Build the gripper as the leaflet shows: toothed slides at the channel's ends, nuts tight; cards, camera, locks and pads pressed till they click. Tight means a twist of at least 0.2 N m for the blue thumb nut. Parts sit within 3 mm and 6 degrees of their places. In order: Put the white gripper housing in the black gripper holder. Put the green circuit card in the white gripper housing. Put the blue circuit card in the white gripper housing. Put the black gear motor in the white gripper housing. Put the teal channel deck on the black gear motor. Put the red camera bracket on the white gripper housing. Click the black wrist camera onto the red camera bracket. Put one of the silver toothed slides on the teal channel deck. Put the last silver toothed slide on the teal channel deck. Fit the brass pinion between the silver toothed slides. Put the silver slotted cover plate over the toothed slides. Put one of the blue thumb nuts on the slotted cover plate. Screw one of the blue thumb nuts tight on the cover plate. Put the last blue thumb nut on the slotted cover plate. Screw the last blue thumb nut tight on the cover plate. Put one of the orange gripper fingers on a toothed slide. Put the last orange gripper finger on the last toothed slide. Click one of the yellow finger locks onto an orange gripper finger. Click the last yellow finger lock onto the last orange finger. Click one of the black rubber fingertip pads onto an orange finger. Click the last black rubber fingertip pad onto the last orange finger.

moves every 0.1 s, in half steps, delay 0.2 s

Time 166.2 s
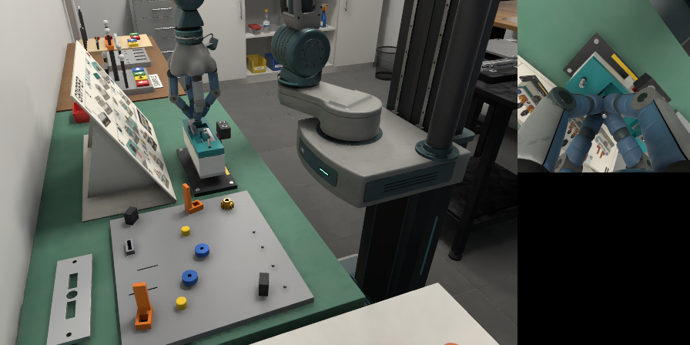C530 R462583469500600500534500406005t500489656i512500657m500513657r488500657e522489497

R502508499499500498500
R500510500m499471480
R498510501m499471479
R498510501
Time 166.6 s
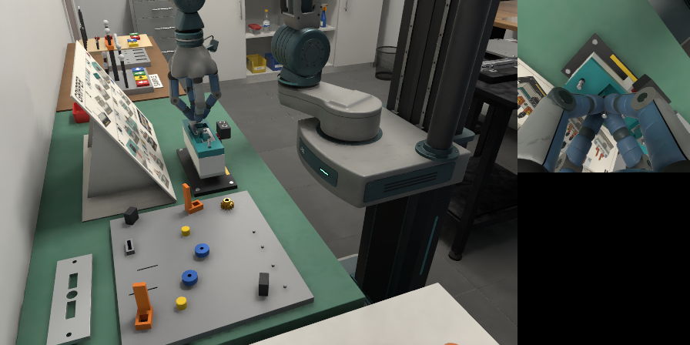C530 R462585469500600500534500406005t500489656i512500657m500513657r488500657e521489496

R498510501
R498512501
R498508501
R500504500
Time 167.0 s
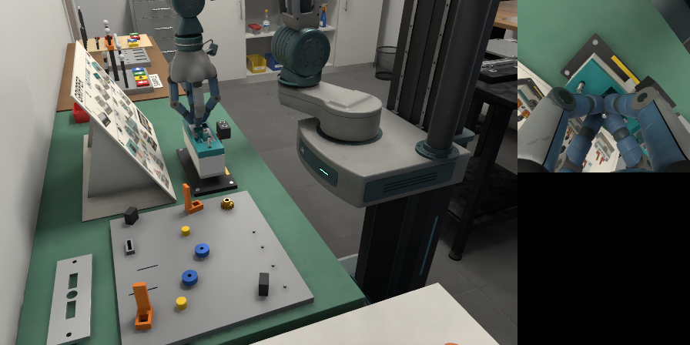C530 R462587469500600500534500406005t500489656i512500657m500513656r488500657e520489496

R500500500
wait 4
Rt500517490m499471480
Rt500510495i482500490m499483490r518500489
Rt500501499i498500499m500498499r502500499
Rt500498500i502500500m500502500r498500500
Rt500497500i504500500m500503500r497500500
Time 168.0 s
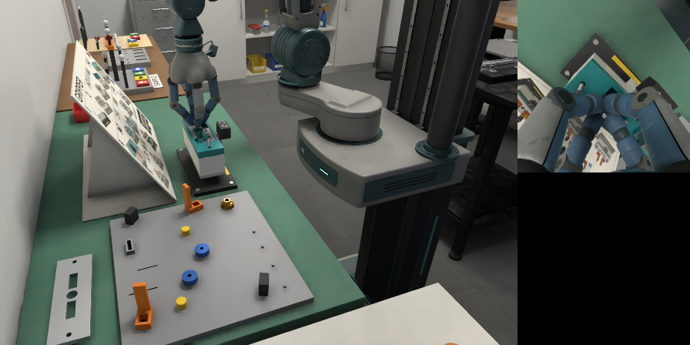C530 R462587469500600500534500406007t500488656i513500657m500514657r487500657e520489496

hold
hold
Rt500499500r498500500
Rt500498500i501500500m500501500r498500500
R500496500t500497501i501500500r498500500
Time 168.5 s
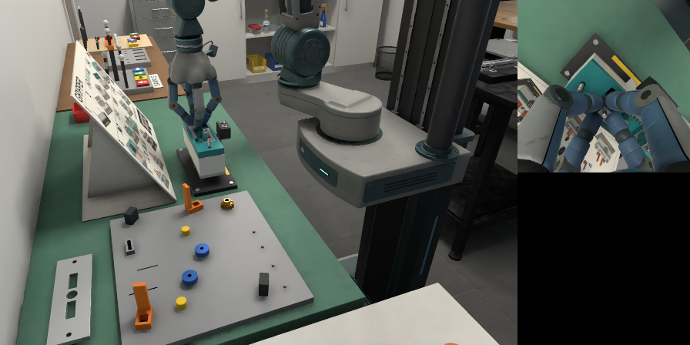C530 R462588469500600500534500406013t500485656i517500657m500517657r484500657e520489496

R500490500i501500500m500501501
R500482500m500501501r499500500
R500472500
R505462485500498500500
R518452455
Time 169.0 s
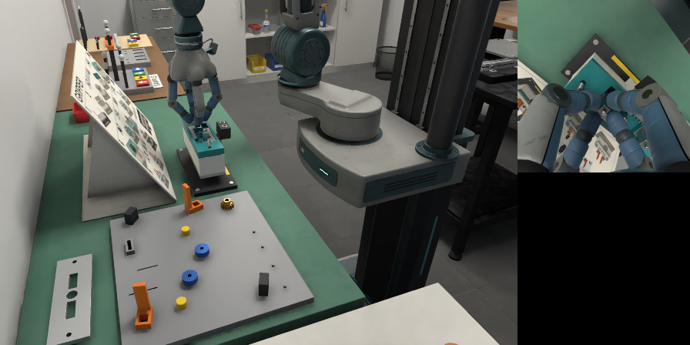C530 R462585469500600500534500406017t500482657i518500657m500518657r482500657e522489497

R529446426500494500500t500498500i502500500m500502500r498500500
R537446405500490500500
R542460394500484500500
R544486389500482500500
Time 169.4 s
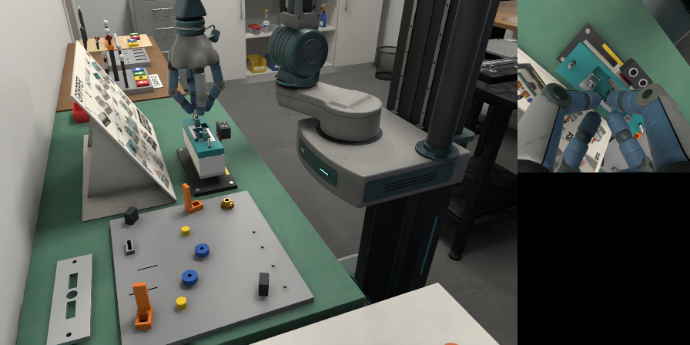C530 R465576461500600500536500407018t500481657i518500657m500519658r482500657e524489497

R543522394499480498500
R538560404499480498500
R533588419499482498500
R528602429498486501500
